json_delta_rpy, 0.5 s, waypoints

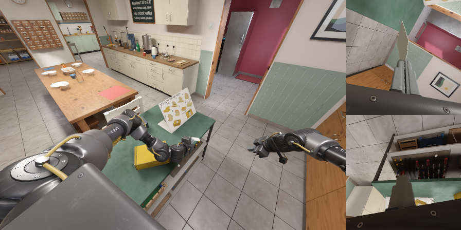R 719 -128 229, 29 36 -88, -95 20 -23, 0. L 622 203 192, 90 -6 -43, 44 20 88, 0. Base. Head 32 40. Camera 123 45 839, 65 41 -64, 53 -85 0

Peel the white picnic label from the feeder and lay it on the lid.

{"right": {"position": {"x": -0.8, "y": 0.6, "z": 0.7}}, "left": {"position": {"x": -1.2, "y": -130.4, "z": 0.0}, "rotation": {"roll": 2.5, "pitch": -7.9, "yaw": -13.3}}, "base": {"forward": 0.2, "left": 0.0, "turn_left": 0.0}, "head": {"pan": -0.2, "tilt": 0.1}}
